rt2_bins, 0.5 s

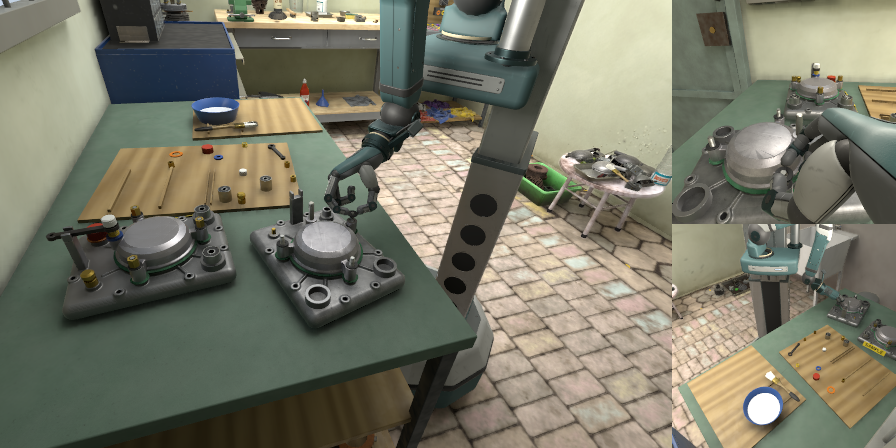R 93 455 875, -42 54 -73, 77 64 3, 6, tips 18 32 106, 18 61 109, 6 45 65. Base. Camera -133 946 1251, 38 -71 -59, -86 -50 6

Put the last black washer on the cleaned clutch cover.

0 128 129 120 128 128 128 255 128 128 128 128 128 128 128 128 128 128 128 128
